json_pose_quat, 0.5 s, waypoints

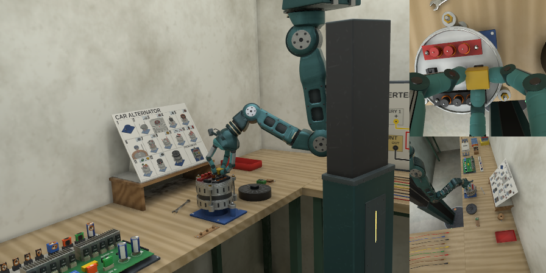R 334 175 160, 25 12 -96, -43 -88 -22, 20, tips 0 -23 152, 19 11 151, -9 5 148. Base. Camera -777 1104 552, 78 -60 -18, -62 -78 -6
{"arm": {"position": [0.334, 0.175, 0.160], "rotation": [0.086, -0.963, 0.231, -0.107], "gripper": 0.020, "thumb": [0.000, -0.023, 0.152], "index": [0.019, 0.011, 0.151], "middle": [-0.009, 0.005, 0.148]}, "base": [0.000, 0.000, 0.000]}

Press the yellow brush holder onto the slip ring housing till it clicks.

{"arm": {"position": [0.339, 0.178, 0.150], "rotation": [0.086, -0.964, 0.230, -0.104], "gripper": 0.005, "thumb": [0.000, 0.005, 0.136], "index": [-0.012, -0.010, 0.128], "middle": [0.013, -0.008, 0.130]}}
